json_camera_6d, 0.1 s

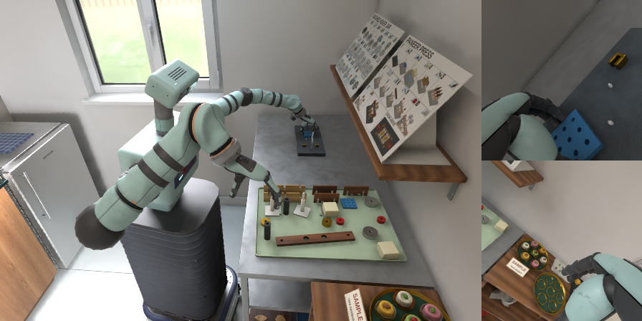R 30 81 650, 4 82 57, 96 14 -26, 81, tips 13 -10 103, 18 89 104, 3 90 105. L 379 -154 1667, 4 82 58, -100 -2 10, 51, tips 13 -7 105, 20 -71 105, 5 -72 105. Base. Camera 874, -4 -82 -57
{"right": {"position": [0.030, 0.081, 0.650], "rotation": [0.291, -0.553, 0.781, 0.956, 0.137, -0.260], "gripper": 0.081, "thumb": [0.013, -0.010, 0.103], "index": [0.018, 0.089, 0.104], "middle": [0.003, 0.090, 0.105]}, "left": {"position": [0.379, -0.154, 1.667], "rotation": [-0.089, 0.577, -0.812, -0.995, -0.016, 0.097], "gripper": 0.051, "thumb": [0.013, -0.007, 0.105], "index": [0.020, -0.071, 0.105], "middle": [0.005, -0.072, 0.105]}, "base": [0.000, 0.000, 0.000]}

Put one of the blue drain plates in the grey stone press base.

{"right": {"position": [0.030, 0.081, 0.650], "rotation": [0.291, -0.555, 0.779, 0.956, 0.137, -0.260], "gripper": 0.081, "thumb": [0.013, -0.010, 0.103], "index": [0.018, 0.089, 0.104], "middle": [0.003, 0.090, 0.105]}, "left": {"position": [0.379, -0.153, 1.668], "rotation": [-0.088, 0.578, -0.811, -0.995, -0.015, 0.098], "gripper": 0.037, "thumb": [0.014, -0.020, 0.104], "index": [0.019, -0.064, 0.105], "middle": [0.005, -0.068, 0.105]}, "base": [0.000, 0.000, 0.000]}
